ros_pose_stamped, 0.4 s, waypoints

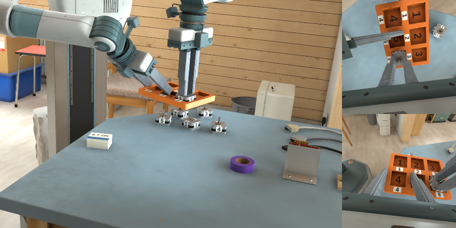R 619 -28 110, -22 73 -64, 96 29 0, 67. L 730 -2 130, -1 0 -100, -28 96 0, 21. Camera 1666 -652 455, -79 51 -33, 52 85 6
right_pose: {position: {x: 0.6191, y: -0.0275, z: 0.1098}, orientation: {x: -0.541, y: -0.727, z: -0.251, w: 0.339}}
right_gripper: {position: 0.0675}
left_pose: {position: {x: 0.7296, y: -0.0025, z: 0.1298}, orientation: {x: 0.142, y: -0.990, z: 0.001, w: 0.003}}
left_gripper: {position: 0.0206}

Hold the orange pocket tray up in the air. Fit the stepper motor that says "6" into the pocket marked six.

right_pose: {position: {x: 0.6191, y: -0.0274, z: 0.1107}, orientation: {x: -0.540, y: -0.728, z: -0.254, w: 0.338}}
right_gripper: {position: 0.0575}
left_pose: {position: {x: 0.7281, y: -0.0008, z: 0.1505}, orientation: {x: 0.142, y: -0.990, z: 0.002, w: 0.003}}
left_gripper: {position: 0.0222}
